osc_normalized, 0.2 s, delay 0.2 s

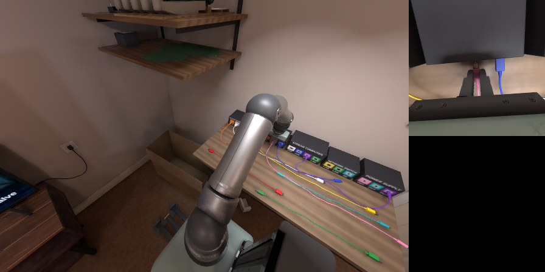R 4 -652 43, 0 -18 -98, -100 2 0, 11. Base. Camera -17 85 684, 44 -56 -70, -79 -61 0

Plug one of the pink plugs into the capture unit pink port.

[-0.003, -0.031, 0.000, 0.000, 0.000, 0.000, 1.00, 0.000, 0.000, 0.000]
